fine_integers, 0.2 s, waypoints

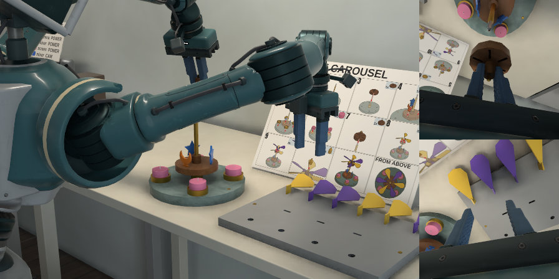R 503 -306 117, 0 0 -100, -18 -98 0, 54. L 439 -35 229, 33 12 -94, -34 94 0, 16. Base. Camera -450 -1049 496, 64 71 -29, 74 -67 -1
50340,-30598,11704,31280,-2813,-19,5371,43884,-3451,22866,-4746,27484,889,1588,0,0,0

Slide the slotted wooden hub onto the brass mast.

50296,-30517,11681,31283,-2814,-12,5371,41193,-5602,23066,-4520,27633,881,4,-75,0,-5
